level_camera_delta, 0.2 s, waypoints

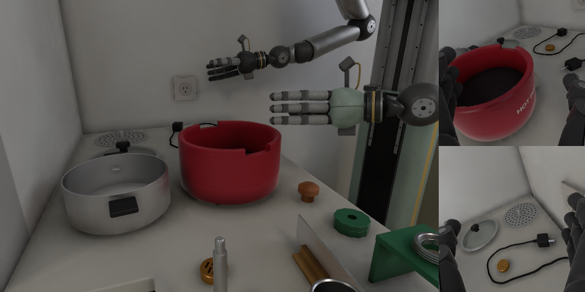R -22 77 1003, -98 13 -14, -9 30 95, 123, tips 0 -72 145, 23 70 147, 0 70 147, -23 70 147. L 144 136 601, -89 13 45, 46 25 85, 123, tips 0 72 145, 23 -70 147, 0 -70 147, -23 -70 147. Base. Camera 300, -1 34 94, 100 2 0

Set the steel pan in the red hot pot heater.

R475512455500488489481t500511500i500489500m500489500r500489500 L477494474504488487482t500489500i500511500m500511500r500511500
